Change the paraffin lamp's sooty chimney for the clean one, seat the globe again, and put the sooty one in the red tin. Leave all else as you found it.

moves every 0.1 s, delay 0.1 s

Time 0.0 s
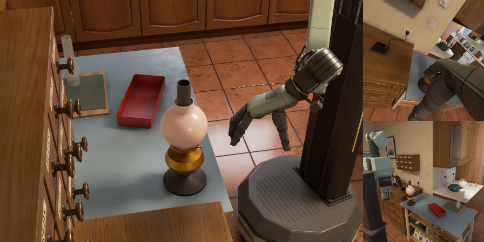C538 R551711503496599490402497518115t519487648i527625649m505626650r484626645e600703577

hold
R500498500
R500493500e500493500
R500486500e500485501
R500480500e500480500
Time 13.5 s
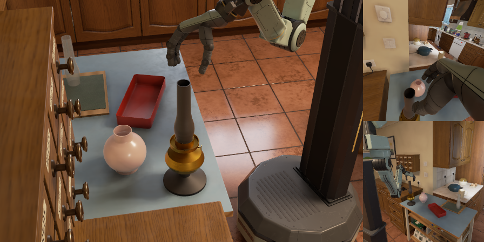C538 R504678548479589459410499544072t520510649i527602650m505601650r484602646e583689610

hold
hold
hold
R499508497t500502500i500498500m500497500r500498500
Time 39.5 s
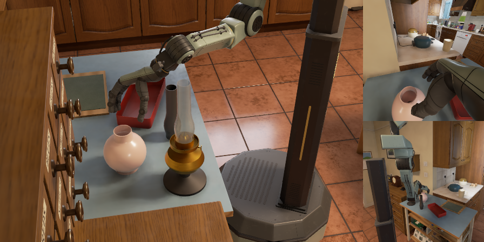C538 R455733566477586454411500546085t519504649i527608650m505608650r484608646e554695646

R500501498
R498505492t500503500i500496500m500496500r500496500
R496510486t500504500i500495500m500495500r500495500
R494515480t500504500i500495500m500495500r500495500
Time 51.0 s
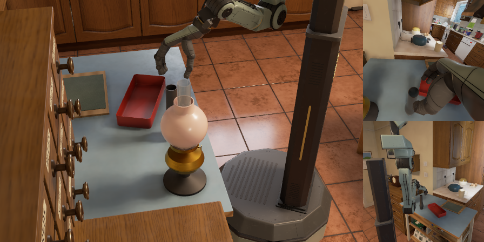C538 R492718602489592462405501530067t520513649i528599650m505599650r484599646e581704677

hold
hold
hold
R499507495t500503500i500497500m500497500r500497500
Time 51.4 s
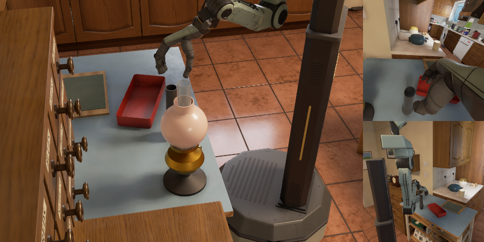C538 R492720604488592463405500532067t520513649i528599650m505599650r484599646e581704677

R497515489t500505500i500495500m500495500r500495500
R496522484t500505500i500495500m500495500r500495500
R495525482t500504500i500495500m500495500r500495500
R496522486t500504500i500495500m500495500r500495500
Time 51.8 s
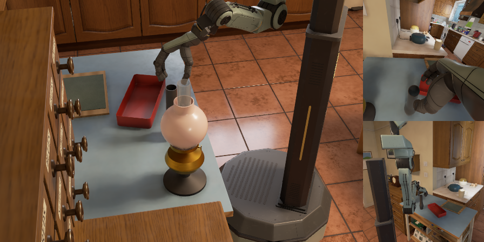C538 R491726599488592463405501532058t520517649i527594650m505594650r484595646e580704676

R498515492t500504500i500495500m500495500r500495500
R500507497t500504500i500496500m500495500r500495500
Rt500504500i500496500m500495500r500494500
R500500500t500504500i500496500m500495500r500494500
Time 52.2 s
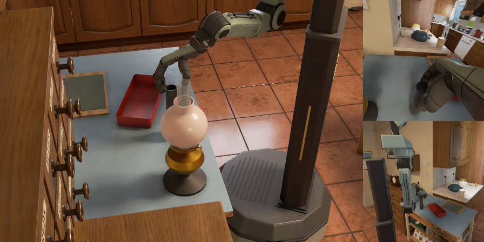C538 R489733595488592463405500532047t520522649i527588650m505588650r484588646e579704675

Rt500504500i500496500m500495500r500494500
Rt499504500i500496500m500495500r500494500
Rt499504500i500496500m500495500r500494500
Rt500505500i500496500m500495500r500494500
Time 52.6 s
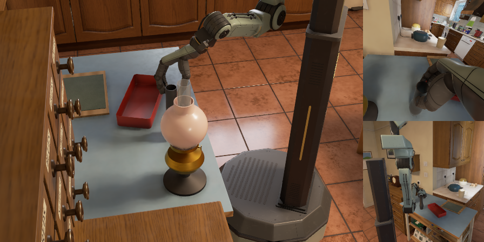C538 R489733595488592463405500532037t520526649i527583650m505581650r484580646e579704675

Rt500499500i500501500m500495500r500494500
Rt500504500i500499500m500500499r500499500
Rt501508498i500497499m500500499
Rt501510498
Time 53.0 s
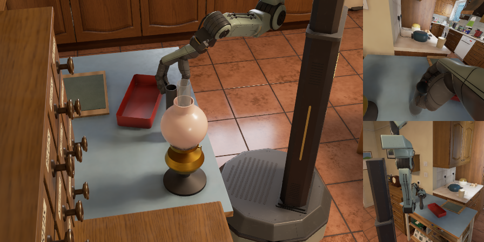C538 R489733595488592463405500532034t519527649i527582650m505578650r484574646e579704675

Rt500507498m500498499
Rt500507499i500494499m500496499r500499500
hold
R500498500
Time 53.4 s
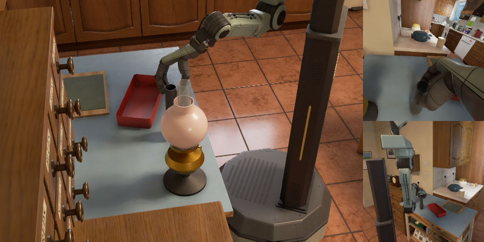C538 R489733595488592463405500532032t520529648i528582650m505579650r484575646e579704675

R500490500501500500500t500509498
R498480501501499500500
R492471509499498500500t501510498i499495499
R485467519496497501500m501497499
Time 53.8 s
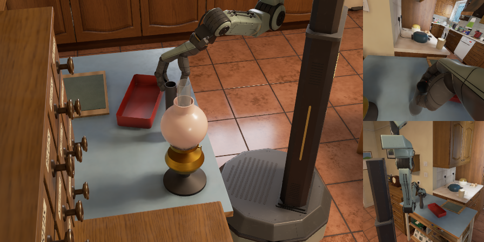C538 R489728595488592464405500531032t519529648i528581650m505578650r484574646e578704674

R477471528494496501500t501511498i499494499
R471478534493496501500
R467485536494496502500t501510498m500496499
R466490535494496502500
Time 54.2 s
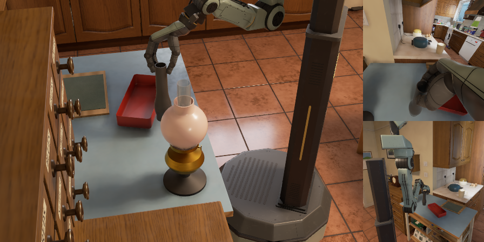C538 R480716606490589455403502526032t519529648i527581650m505579650r484574646e577704675

R465494534494497502500
R464498533494497503500
R470502527495497502500
R479505518497498501500
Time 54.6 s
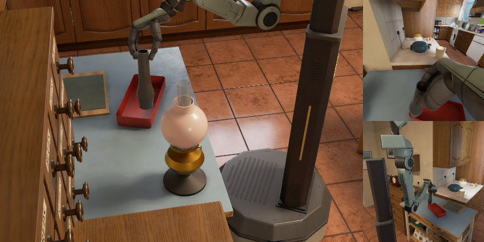C538 R464713621490584446402501519032t519529648i527581650m505579650r484574646e573704676

R489504509498500501500
hold
hold
hold
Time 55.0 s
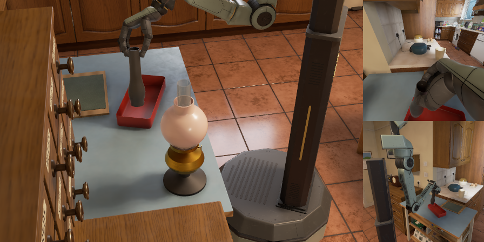C538 R458714626491582443401501517032t519529648i527581650m505579650r484574646e570704676

R500500500
hold
hold
R500501499
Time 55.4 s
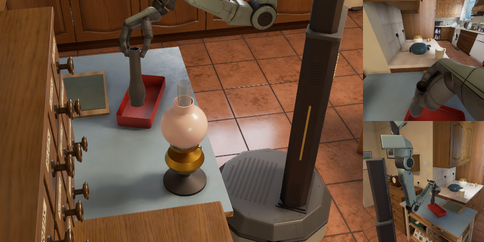C538 R458714626490582443402501518032t519529648i527581650m505579650r484574646e571704676

hold
R500500500
hold
hold
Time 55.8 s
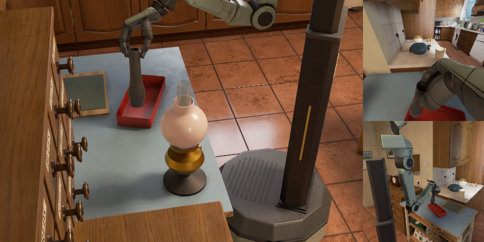C538 R458715626490582443402501518032t519529648i527581650m505579650r484574646e571704676

R500510500
R500521500500499501500
R500527501
R500528501
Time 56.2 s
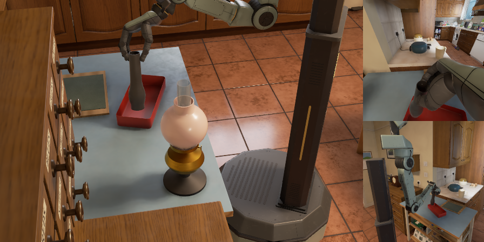C538 R458720626491582443401500517032t519529648i527581650m505579650r484574646e572704676

R500524501
R500517502501500500500
R501511507502500500500
R503507513503500500500
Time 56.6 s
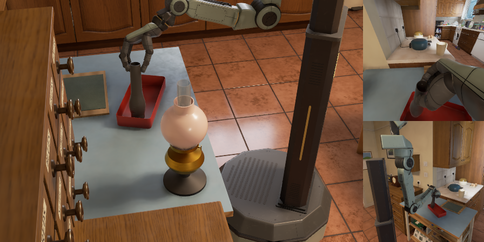C538 R458730626491582444401500516032t519529648i527581650m505579650r484574646e575704677

R504505519504500500500
R505506524505500499500
R505510527506501498500
R505514527507500498500
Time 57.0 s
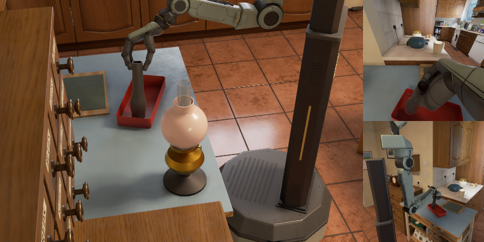C538 R459733634491585448401499516031t520530648i527581650m505578650r484574646e577704678

R505518525508500498500
R504520523508500499500t499509498i500493498
R504524520508500499500
R504528518508500498500
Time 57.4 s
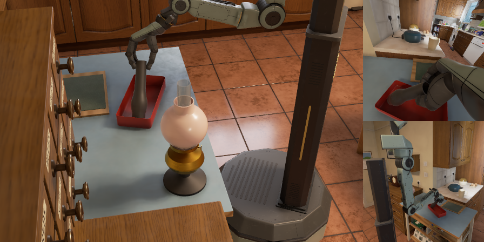C538 R461740646493590458401500516031t519530648i527581650m505578650r484574646e580704679

R503533515509500498500
R502536513510500499500
R502538511510500499500
R502537510509501499500
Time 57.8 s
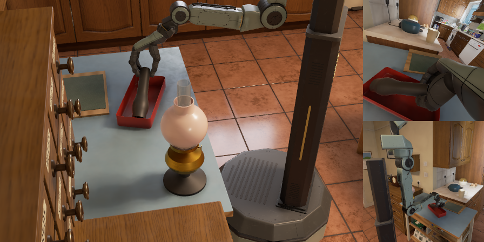C538 R462755654495595470401500516032t518529648i527580650m505579651r484574646e581704679

R502529508507501499500t502511498i500495499
R501522505506500499500
R501517504505500499500
R500514503505500500500
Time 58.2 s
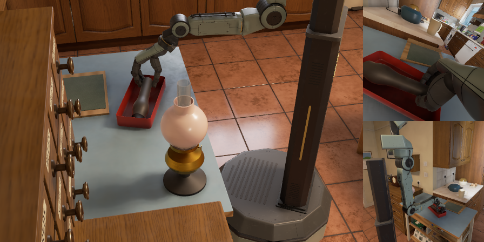C538 R463769658497598480401500516033t519528648i527580650m505580651r484574646e581704679

R500509501
hold
hold
hold
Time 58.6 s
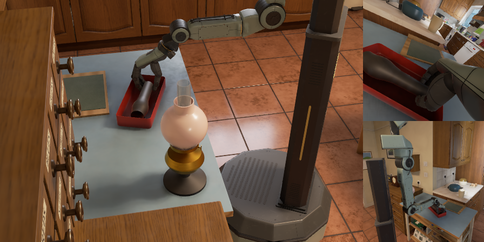C538 R463773659497599484401499516033t519528648i527580650m505580651r484574646e580704679

hold
Rm500493497
R501499500
hold
R500500501
hold
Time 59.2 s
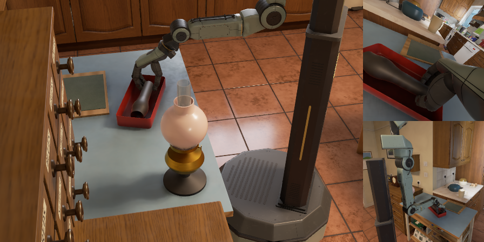C538 R464772659497599484401499516033t519528648i527580650m505580651r484574646e580704679

hold
Rt500506500i500497500m500497499
R500499500t501500500i500499500m500499500
Rt500500499i500501500m500501500r500501500
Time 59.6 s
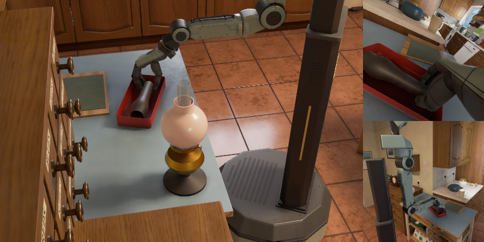C538 R463772659497599484401499516034t519527649i527581650m504580651r484574646e580704679

Rt500500499
Rt500500499i500501500m500501500r500502500
Rt500499500i500501500m500501500r500502500
Rt500495501i500505500m500505500r500505500
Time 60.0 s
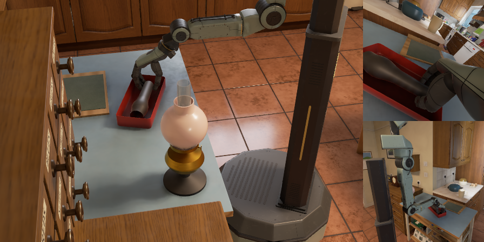C538 R463772659497599485401499516037t520526648i527582650m504582651r484576646e580704679

Rt500494501i500507500m500509499r500510500
R500494500t500497500m501507499r500511500
R500486500t500501500m501503499r500509500
R500478500
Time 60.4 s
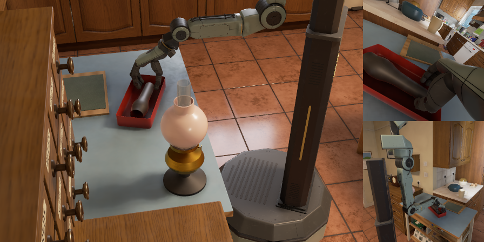C538 R463770659497599485401499516049t519521649i527589650m505590650r484587646e580704679

R500472500
R503470500498500500500
R508471501496500500500
R515469503493500500500
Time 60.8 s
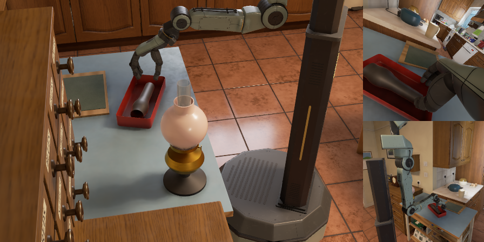C538 R464758659496598483401499517048t520523649i527589650m505590650r484590646e582704679

R522465504491500501500
R524464504490500501500
R523465504490500501500
R517471503492500501500
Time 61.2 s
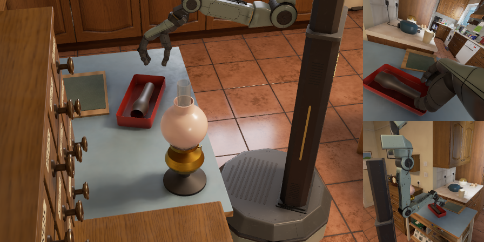C538 R474742660494595470401500517048t520523649i527589650m505590650r484590646e591704679

R511481502495500500500
R506490500497500499500
R502497500
hold
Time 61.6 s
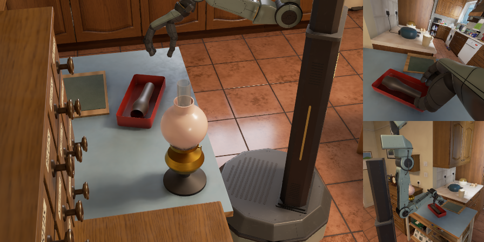C538 R478735660494593463401500517048t520523649i527589650m505590650r484590646e596703679

R500500500
hold
hold
hold
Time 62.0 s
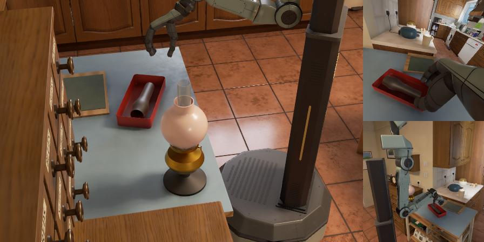C538 R478735660494593463401501517048t520523649i527589650m505590650r484590646e596703679

hold
hold
hold
hold
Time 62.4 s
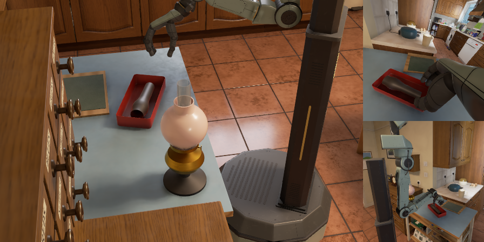C538 R478735660494593463401501517048t520523649i527589650m505590650r484590646e596703679

done
